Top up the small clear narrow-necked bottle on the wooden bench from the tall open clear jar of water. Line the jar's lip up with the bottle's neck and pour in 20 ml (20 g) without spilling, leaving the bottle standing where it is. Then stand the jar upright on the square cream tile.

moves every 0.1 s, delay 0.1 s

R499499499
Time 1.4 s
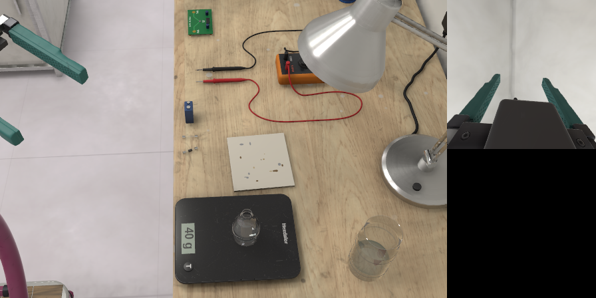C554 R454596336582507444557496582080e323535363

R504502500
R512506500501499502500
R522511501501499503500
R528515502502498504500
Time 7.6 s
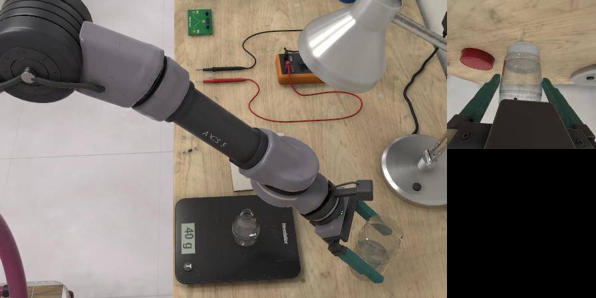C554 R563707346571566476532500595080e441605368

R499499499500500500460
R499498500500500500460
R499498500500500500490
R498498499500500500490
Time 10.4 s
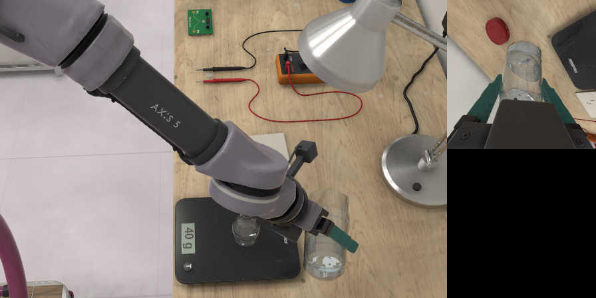C554 R539692347557582506432543559067e428581365

R488500498490485498500
R488500499490484498500
R488500499490485497500
R487502499491485497500
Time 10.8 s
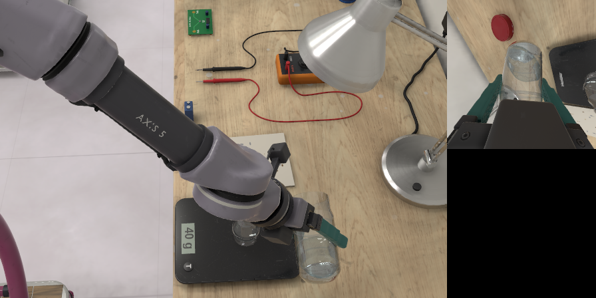C554 R534693347558581507422552535067e426577358

R487502499491485496500
R487502498491485496500
R487502499492486495500
R487502499493488495500
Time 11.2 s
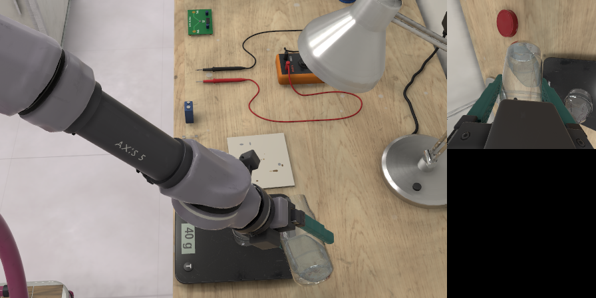C554 R529694347561579508421560510067e422575344

R487502498494490496500
R488503500495491497500e492507470
R488503499496494497500e494507476
R488503499497497497500e494505480
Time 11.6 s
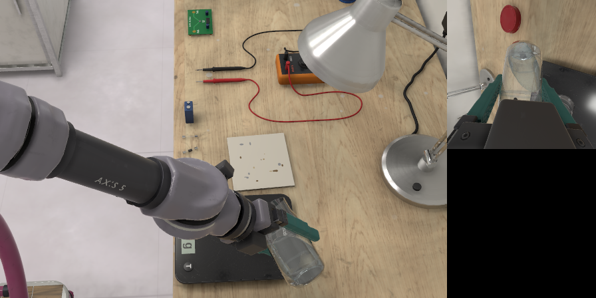C554 R524696346564576510424564493067e417577326

R491502499499498498500
R495500500
R498499500500500500500
hold
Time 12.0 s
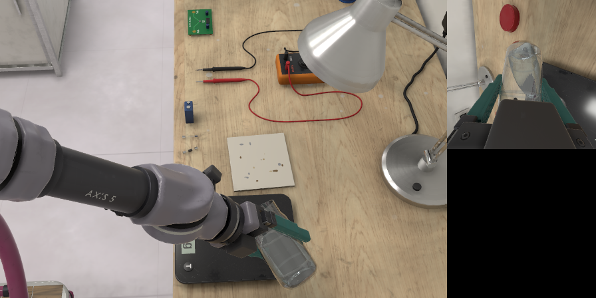C554 R521697346565575511426566490067e415579320

hold
hold
R499498499499500499500
R499498499498500498500
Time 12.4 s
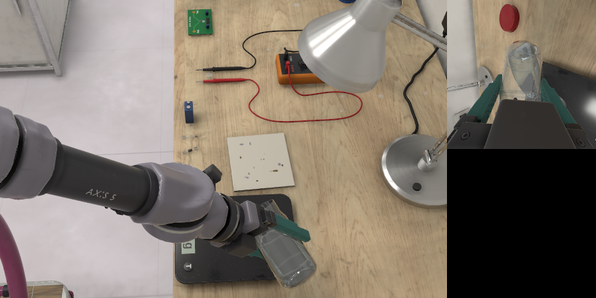C554 R521697346565575510426566490067e415579320

R499497499497500498500
R499497499497500497500
R498497500496500497500
R498498499496500497500
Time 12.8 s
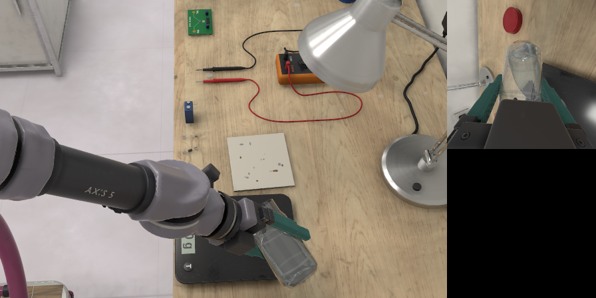C554 R521697346568573507428568487067e415579319

R499497501496500497500
R498497499496500496500
R498497500496500496500
R498497499497500497500
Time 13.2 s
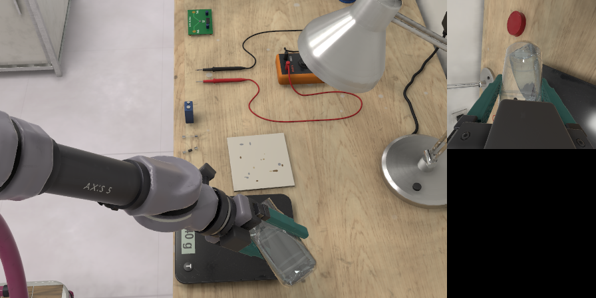C554 R521696346571570503431571483067e415580318

R499497501497500497500
R499497500497500497500
R499497500497500498500
R499497500497500498500
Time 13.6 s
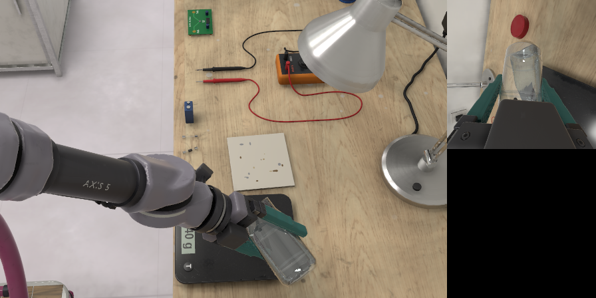C554 R521696346574567500434572480067e415580318

hold
R499498499499500499500
R499498499499500499500
R499498499498500499500
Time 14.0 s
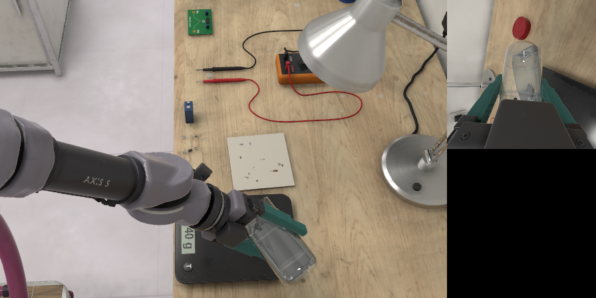C554 R521695346575566498435573478067e415580319

hold
R498498500499500499500
hold
R499498499
